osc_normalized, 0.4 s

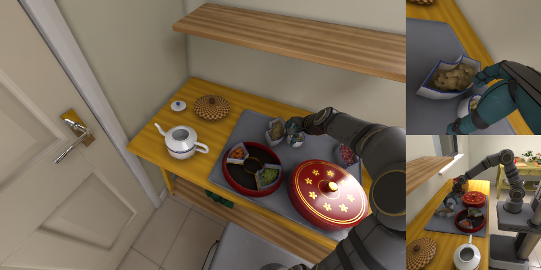R 548 91 893, -2 3 -100, 93 36 -1, 74, tips 13 -4 104, 17 82 105, 4 82 106. Base. Camera 7 193 1439, 56 28 -78, 45 -89 0

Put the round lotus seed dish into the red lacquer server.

[0.088, -0.085, -0.017, -0.023, -0.001, -0.134, -0.83, 0.000, 0.000, 0.000, 0.000, 0.000, 0.000, 0.000, 0.000, 0.000, 0.000, 0.000, 0.000]
